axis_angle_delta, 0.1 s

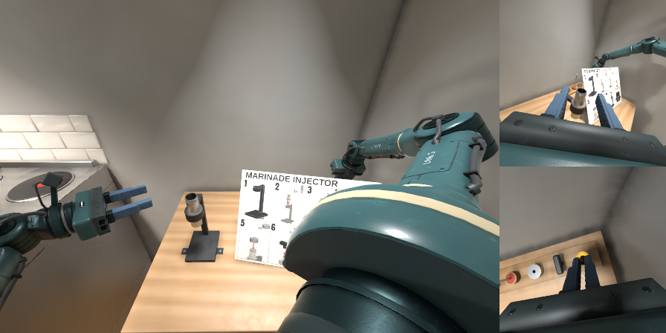R 229 -813 884, 25 -33 -91, -80 -60 0, 9. L 503 -158 1061, -21 -97 -8, -98 21 0, 50. Base. Head -49 32. Camera 88 -68 1354, 56 -64 -52, -75 -66 0

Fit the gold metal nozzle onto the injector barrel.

right position: 0.0 0.0 0.0; rotation: -0.89 -0.27 -0.35 0.1; gripper: 0.0
left position: 0.0 0.0 0.0; rotation: -0.33 0.68 0.66 0.1
base: 0.0 0.0 0.0
